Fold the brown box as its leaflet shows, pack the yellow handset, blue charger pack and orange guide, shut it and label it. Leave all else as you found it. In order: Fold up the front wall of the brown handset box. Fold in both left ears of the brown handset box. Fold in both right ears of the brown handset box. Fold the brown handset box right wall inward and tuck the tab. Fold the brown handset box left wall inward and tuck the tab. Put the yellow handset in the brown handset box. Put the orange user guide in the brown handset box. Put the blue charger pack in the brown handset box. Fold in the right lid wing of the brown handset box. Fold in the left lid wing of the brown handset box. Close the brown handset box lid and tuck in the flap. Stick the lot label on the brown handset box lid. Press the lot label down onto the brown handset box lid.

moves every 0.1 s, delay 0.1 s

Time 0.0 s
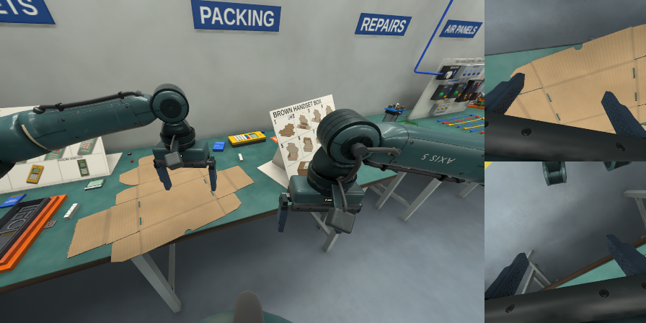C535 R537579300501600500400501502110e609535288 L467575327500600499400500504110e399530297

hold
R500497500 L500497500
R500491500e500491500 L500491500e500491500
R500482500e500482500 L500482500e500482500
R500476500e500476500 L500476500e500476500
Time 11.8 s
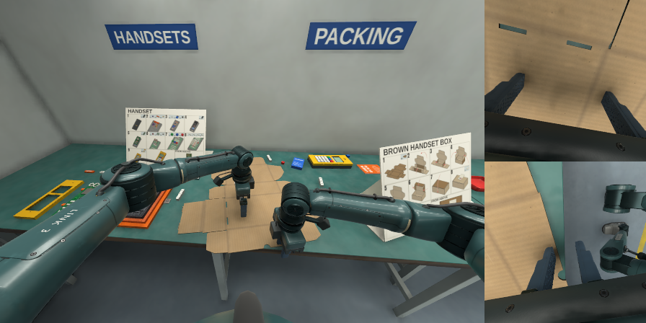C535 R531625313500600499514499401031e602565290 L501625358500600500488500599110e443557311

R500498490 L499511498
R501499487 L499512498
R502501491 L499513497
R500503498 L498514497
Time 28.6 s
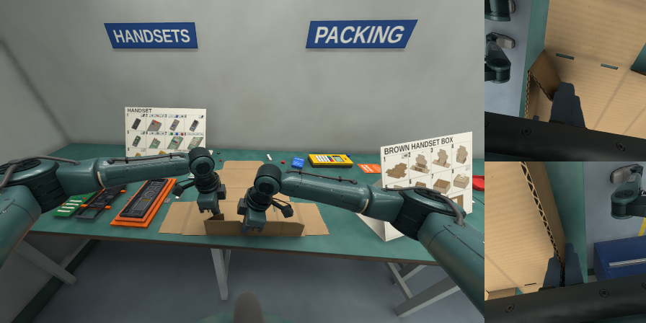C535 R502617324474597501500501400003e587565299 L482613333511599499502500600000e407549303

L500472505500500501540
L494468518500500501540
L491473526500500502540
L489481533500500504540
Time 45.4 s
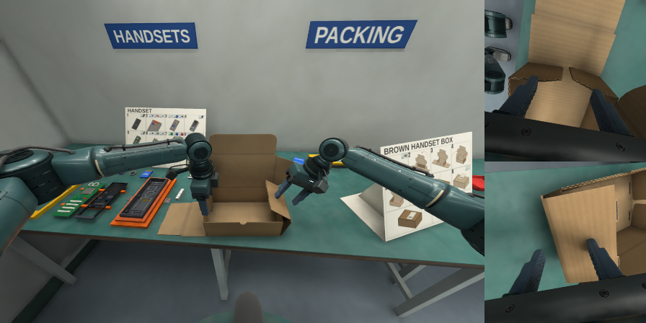C535 R535603342455589500411455499060e609561286 L472606341500600500502500600075e407545303

R486511501500500489500
R492513501500500482495e479489519
R496514501500500478500
R498514501500500478488
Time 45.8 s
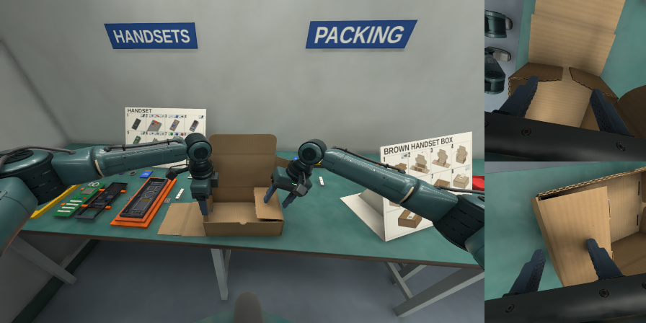C535 R528608342472596500404472499056e598559295 L472606341500600500502500600075e407545303

R501516501500500480500
R504517501500500482497
R507519501500500489500
R510518501500500496460
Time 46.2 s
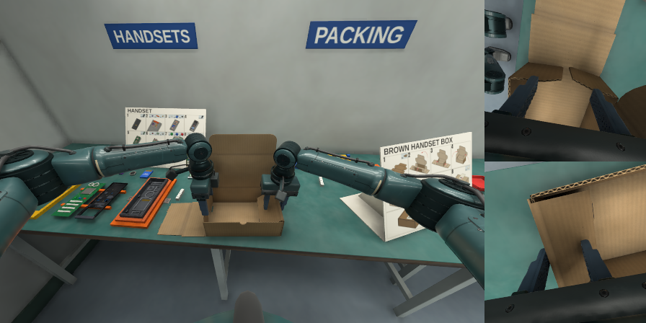C535 R528614342497600500400497499045e591558299 L472606341500600500502500600075e407545303

R510513500499500500460
R506506500499500500464
R507503500
R509502501
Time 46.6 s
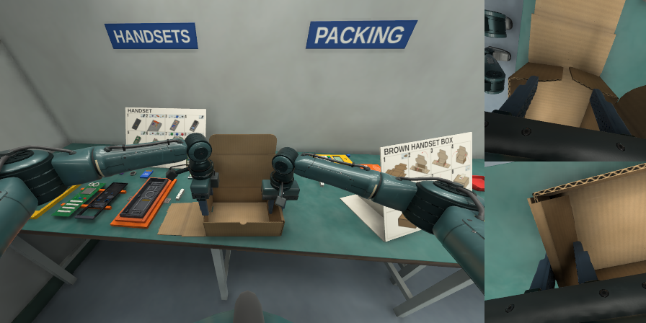C535 R530618342499600500400499499023e592559298 L472606341501600500502500600075e407545303

R509502501
R508503501
hold
hold
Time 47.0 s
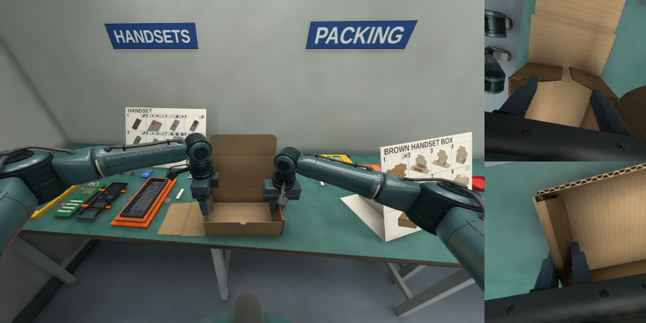C535 R531617342498600500400498499015e593559298 L472606341501600500502500600075e407545303

hold
R504504501500500498500
hold
hold
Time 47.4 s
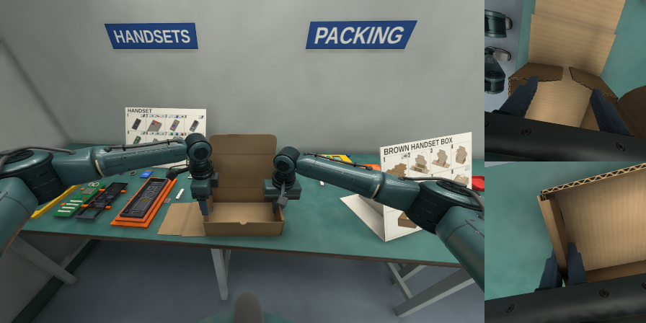C535 R532617342500600500400500499009e592559298 L472606341501600500502500600075e407545303

R503507501
R503510501
R503513501
R503516501
R503519501
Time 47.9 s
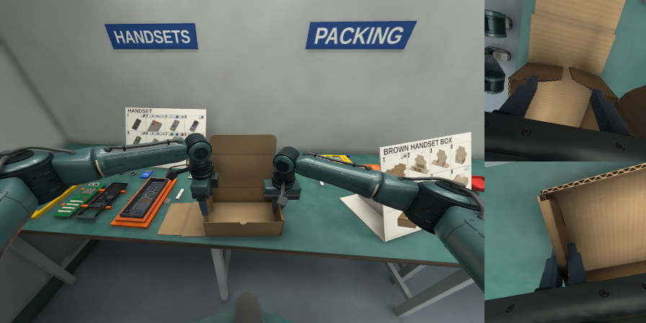C535 R532617342500600500400500499009e592559299 L472607341501600501502499600075e407545304

R503521501
hold
R503520500
hold
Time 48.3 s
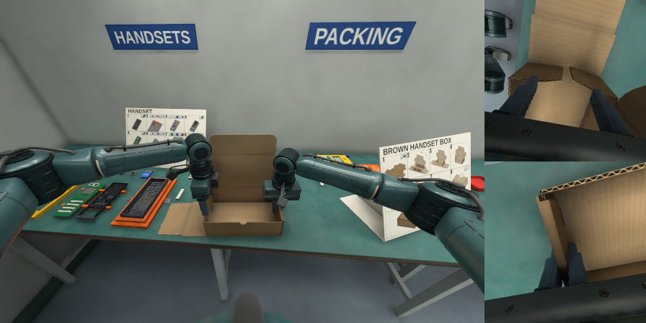C534 R532618343500600501400500499009e592560299 L472607342501600500501500600074e407545304

hold
R503515500 L494493497500498500460
R503512500 L488477495500495500460
R503508500 L480475495501483500460
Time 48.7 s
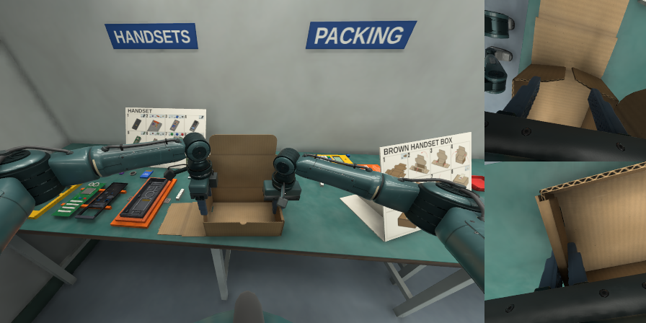C535 R532618342500600501400500499009e593559298 L471604340500600500499500600065e407545303

R503505500 L473487492500471500460e476492485
R503504500 L464498490500464500460e471496480
L460502489500463500460e468499476
L462506493499463500467e474502478
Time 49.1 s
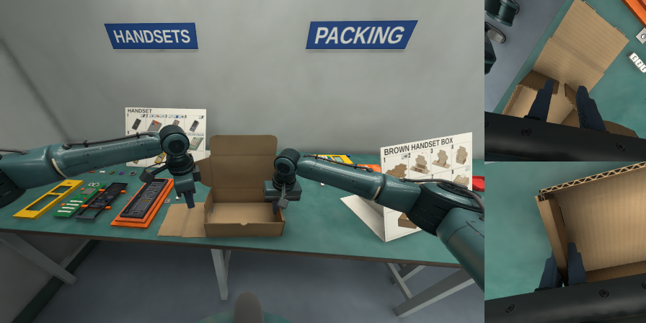C535 R532618342500600501400500498009e593559298 L458599336500600501459500591029e396542296

L465509500499463500500e480501482
L467513505500464500500
L467516509500464500500
L467517510500464500500
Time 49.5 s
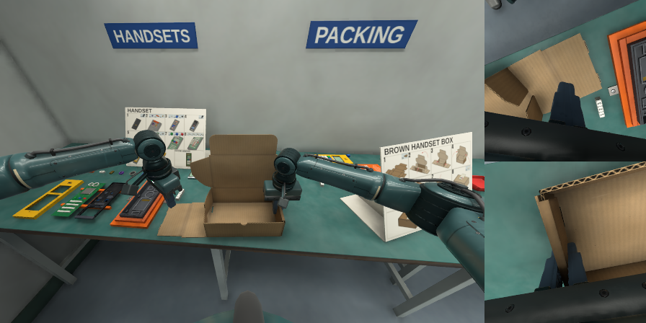C535 R532618342500600501400500498009e593559298 L443603336500600500419500558000e387542288

L468517510500463500500
L473516508500465500500
L479517506500470500500
L485521505500482501500
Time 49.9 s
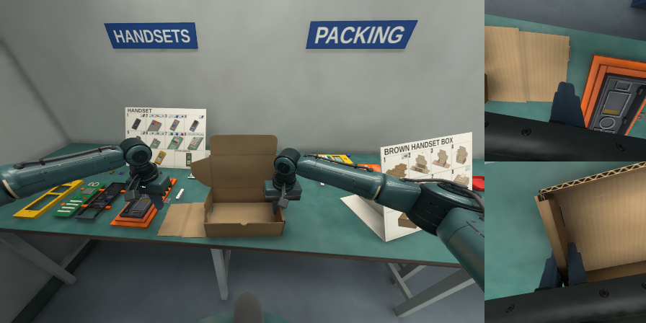C535 R532618342500600501400500498009e593559298 L430611340500600500400500506000e382546282

L489527504
L494530502e502506502
L498530501
L500519501
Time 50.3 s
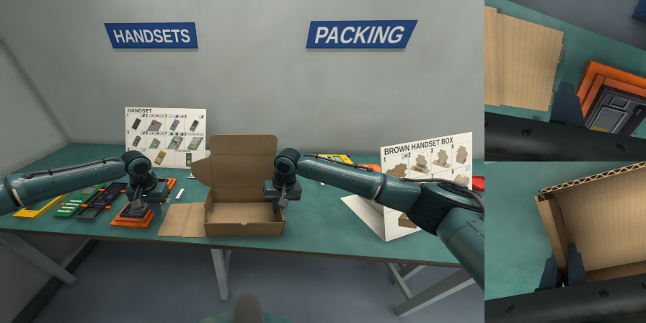C535 R532618342500600501400500498009e593559298 L427621341500600500400500500000e383548282

hold
hold
hold
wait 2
L500504500
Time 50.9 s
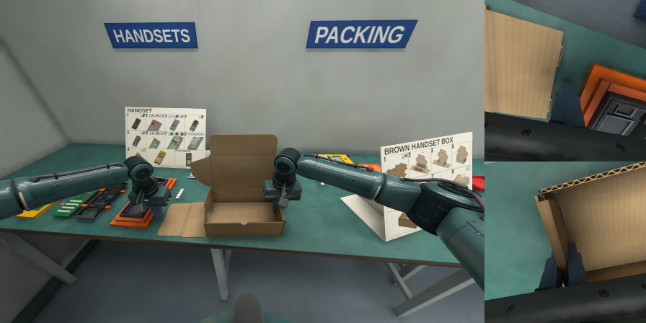C535 R532618342500600501400500498009e593559298 L427624341500600500400500500000e383550283

L501507499500499500500
L503508499
L505505500
L508505500
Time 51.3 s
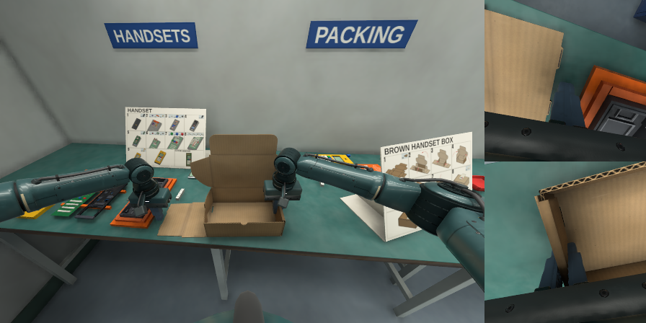C535 R532618342500600501400500498009e593559298 L427625341499600500400499499000e383550283

L512503500499500498500
L513496500500500493500
L510488500500500486500
L510480500500500477500
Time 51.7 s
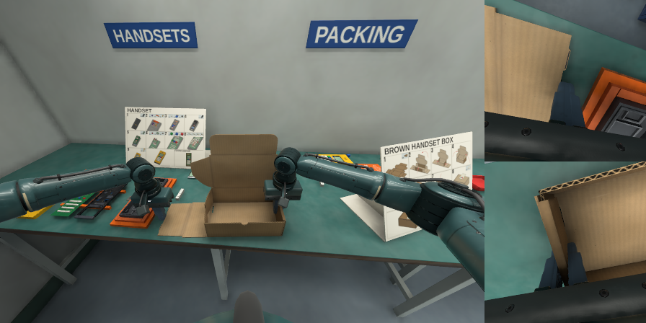C535 R533618342500600501400500498009e593559298 L430623340508600500400508499000e382550282

L515479500500500470500
L521483501501501472500
L526488501501501478530
L530485501501500486500
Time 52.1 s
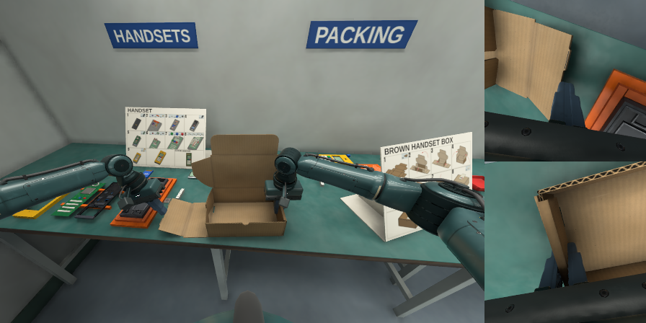C535 R534618342501600501400501498009e593559298 L434616341539592500408539499000e378551276

L527480500500500494540
L524473501500500499540
L524472501500500501540e506489511
L530477501e508490513
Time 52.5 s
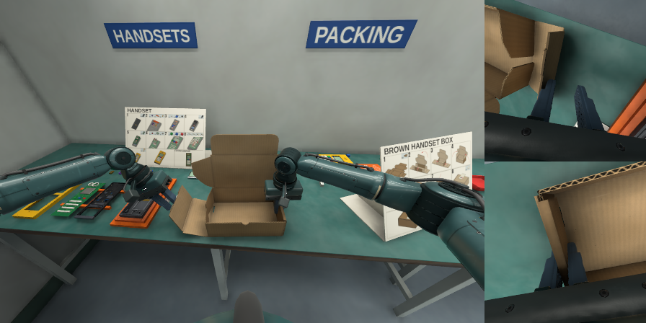C535 R533618342501600501400501499009e593559298 L446606341546589501411546499038e380549278

L535485501
L539494501
L540500501
L539507501
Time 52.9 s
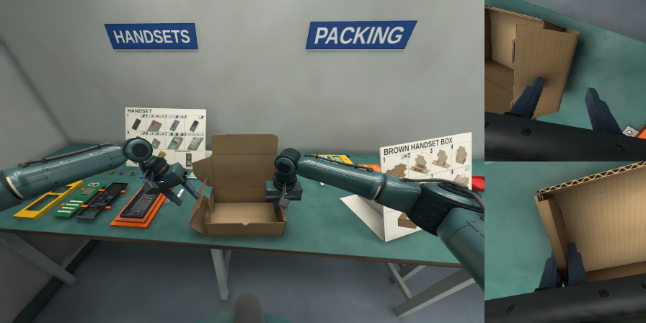C535 R533618342501600501400501499009e593559298 L460602341546589501411546499060e383549283

L537511501
L530512501500500502500e519502518
L522510501500500505500e517498516
L513510501500500511500e520493518
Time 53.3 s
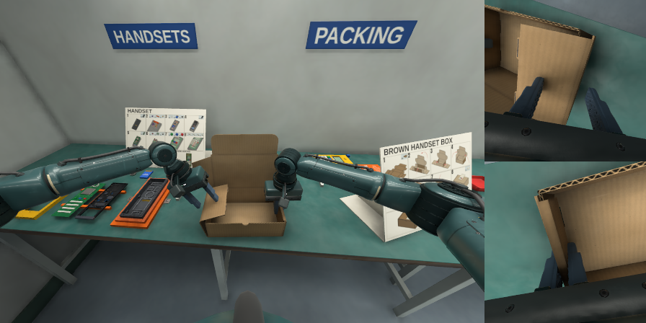C535 R533618342501600501400501499009e593559298 L475606341543590501410543499060e393550293

L508512501499500517495
L504512501499500521500
L501514501500500523493
L498516501500500521500
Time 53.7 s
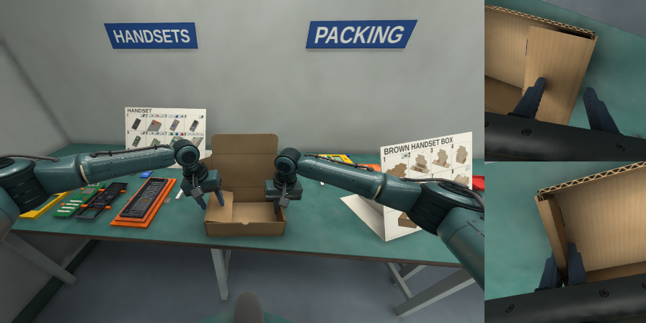C535 R533618342501600501400501499009e593559298 L477610341516599500401516499049e404546301

L496517501500500517497
L492519500499500510500
L489518500499500504460
L490513500500500501460
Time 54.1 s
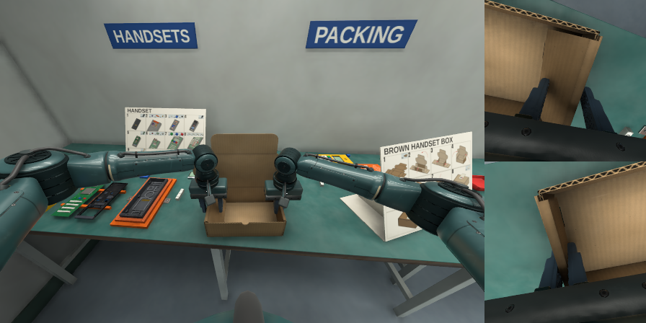C535 R533618342501600501400501499009e593559298 L474617341500600500400500499037e410547304

L493505500500500500463
L492503500
L491502500
hold
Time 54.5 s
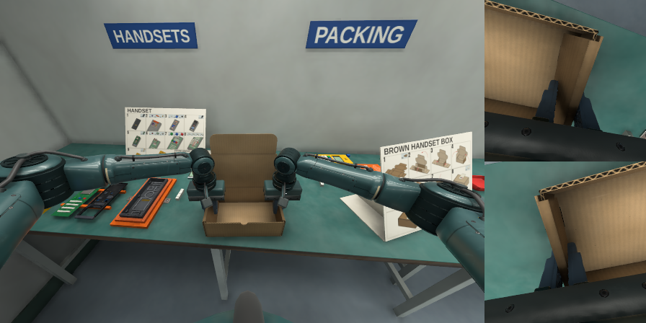C535 R532618342500600501400500499009e593559298 L474617341503600501400503499021e409547304

L493503500
hold
hold
hold
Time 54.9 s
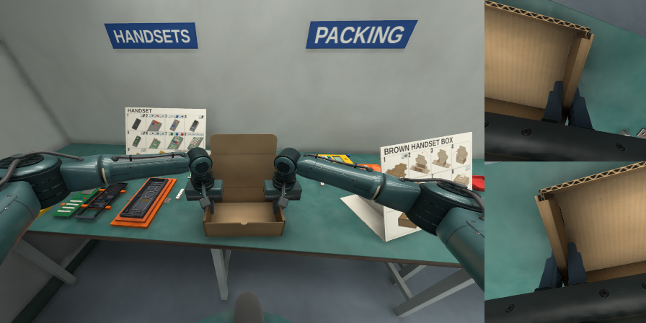C535 R532618342500600501400500499009e593559298 L472617341501600501400501499009e408547303

hold
L498502500
L498500500
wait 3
L498503500
L498507500
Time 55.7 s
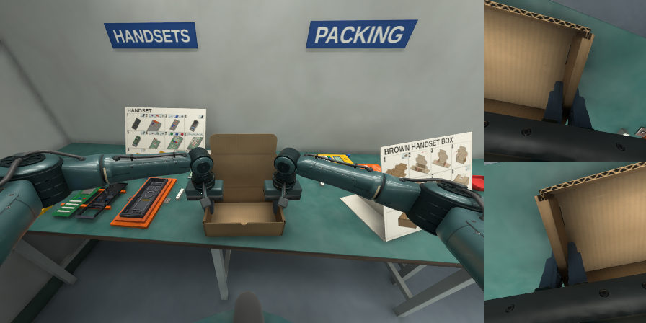C535 R532618342500600501400500499009e593559298 L472617341500600501400500499009e408547303

L498510500
L498514500
L498517500
L498520500
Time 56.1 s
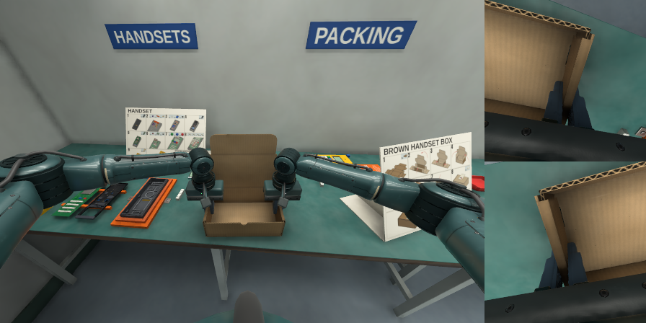C535 R532618342500600501400500499009e593560298 L472617341500600501400500499009e408547304

L498520500
hold
hold
hold
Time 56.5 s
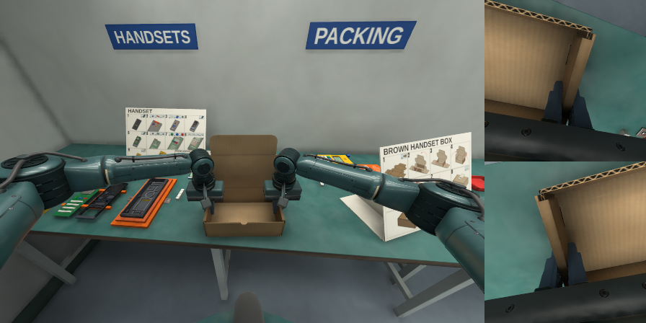C535 R532618342500600501400500499009e593560299 L472618342500600501400500499010e409548304

R501504500499500500515 L498514500499500500515
R500503501 L499510500e500499500
R499501501500500500500 L501502500e500497500
R498494500 L503486500501500499500
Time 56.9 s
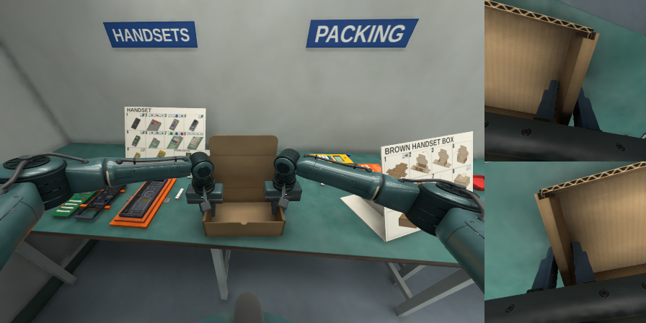C535 R532619341501600500400501499024e592560297 L472620340500600500400500499025e409547303

R499481500501499500500 L501474500
R500467501 L500463501
R501458499 L498455500
R503459494e506479501 L492457499500501500540
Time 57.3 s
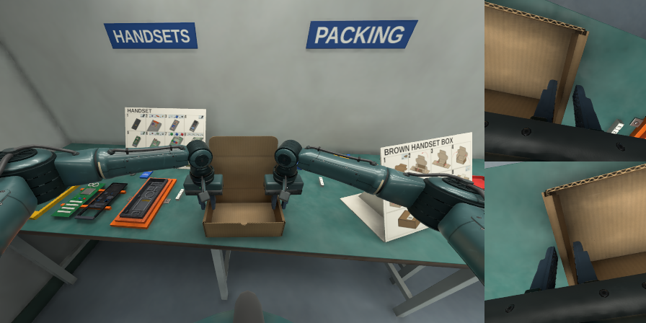C535 R532610342501600501400501498024e593557298 L472609341500600501400500499025e408544303

R508463482 L476465501500506500540e482481489
R515468468 L460474502500512501540
R520474456 L447481502500515501540
R523481451 L441487502499516500540
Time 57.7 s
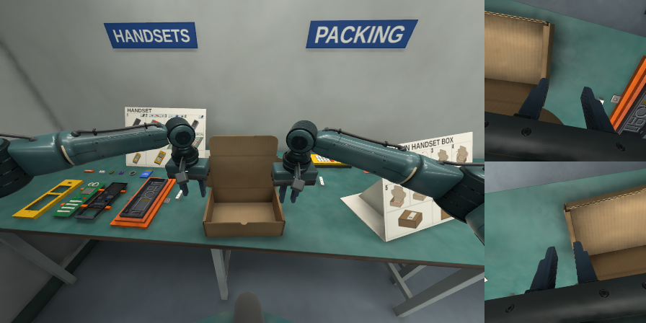C535 R536594333501600501400501498024e599549296 L460595341500600501401500511052e400536299

R524484449 L437490502499517500540
R523486452 L438490502499517501540
R514491469 L439489502500517501536e475497472
R506497488 L438489503500517500500e478497473
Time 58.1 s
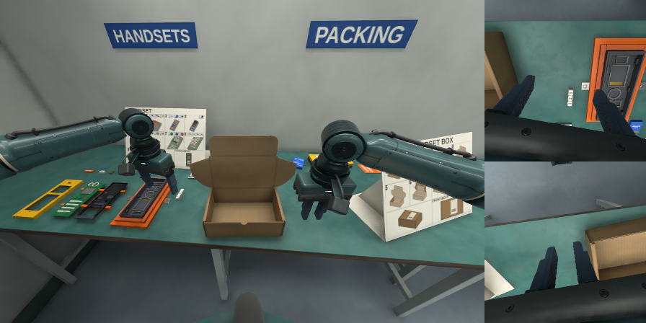C535 R546587312500600502400500498024e614546284 L432589343500600501407500537093e384536284

L437490503499517500500e481497474
R499501500 L438490502499517501500
L439489502500517501500
L439489503500517501500
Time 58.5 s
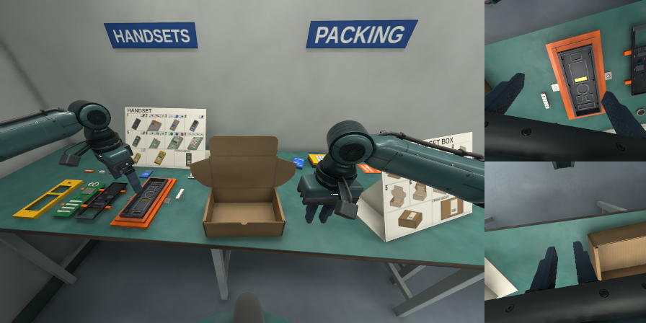C535 R546587311501600501400501498024e614546284 L409585344501600500417501556110e378535276

L438489503500517501500
L439489502500517501500
L439489502500517501500
L443490503500516501500
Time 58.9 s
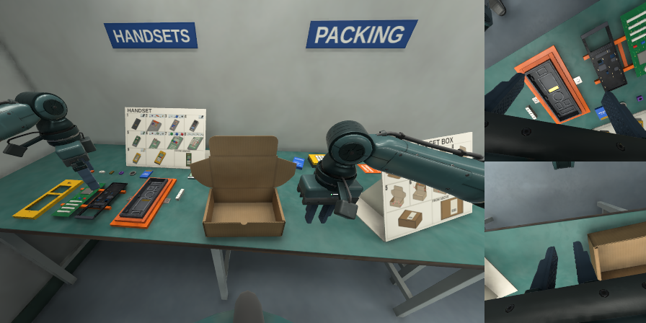C535 R546587311501600501400501498024e614546284 L379580345500600500435500576110e375536270

L463494502500511501500e502494503
hold
hold
L501500500500500500500
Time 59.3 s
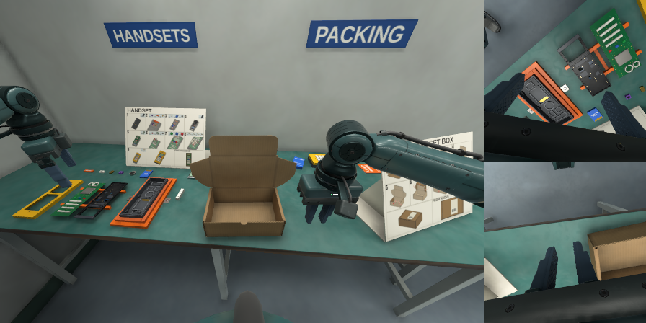C535 R546587311501600501400501498024e614546284 L370578345500600500443500582110e375534271

L500501500
hold
hold
hold
hold
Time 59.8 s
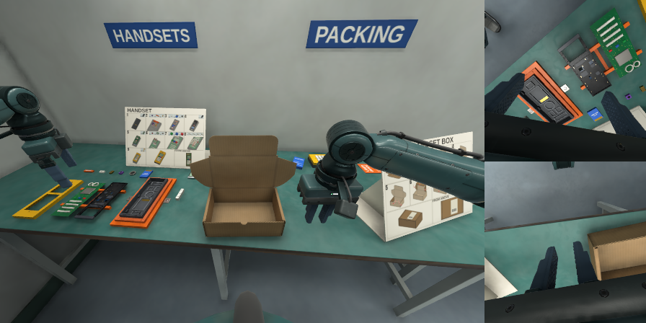C535 R546587311501600501400501498024e614546284 L370578345500600500443500582110e375534271

R500499499 L501499500
hold
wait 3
B501498499
B502496497
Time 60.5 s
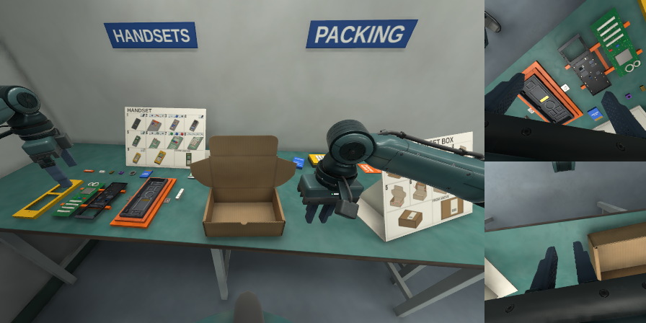C535 R546587311501600501400501498024e614546284 L370578345500600500443500582110e375534271

L500500500 B505493495
B507490492
B509486490
B510484488
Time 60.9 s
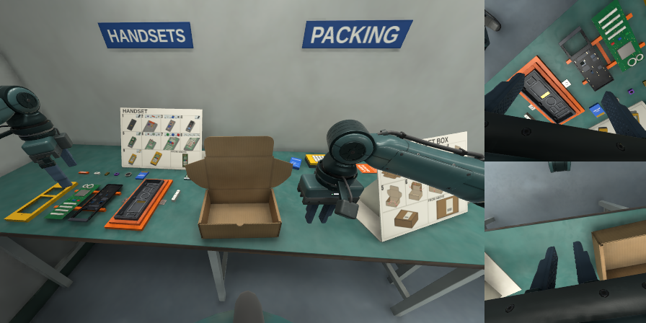C535 R546587311501600501400501498024e616546284 L370578345500600500443500582110e377534272

B512481487
B513478485
B515476483
B517473480
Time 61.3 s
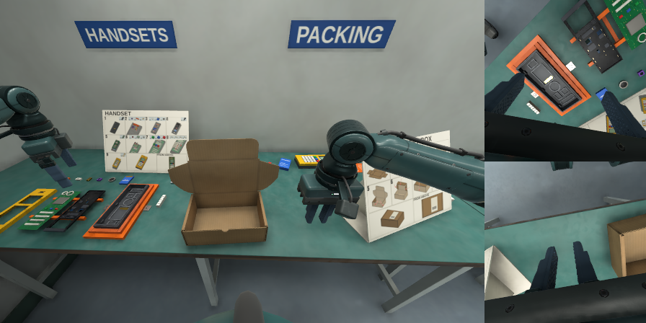C535 R546587311501600501400501498024e615546284 L370578345500600500443500582110e376534271

B518471479
B519469478
B520467477
B522465475
